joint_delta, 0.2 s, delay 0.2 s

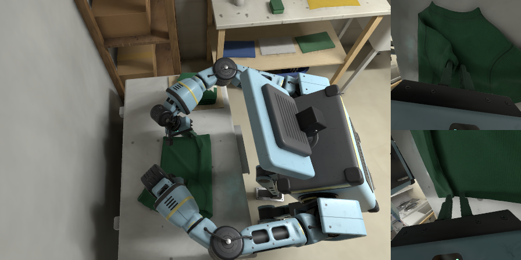R joints 138 16 -110 64 -49 106 -47, 532 -128 880, -53 -3 -84, 84 5 -53, 18. L joints 133 20 -95 66 115 -105 -39, 564 132 880, -36 -2 -93, 93 5 -36, 18. Torso joints 286. Base. Camera 467 416 1940, 4 -47 -88, -100 -4 -3

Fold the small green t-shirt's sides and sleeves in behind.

R524506506515452449499500 L517505504509447541493500 B500500500
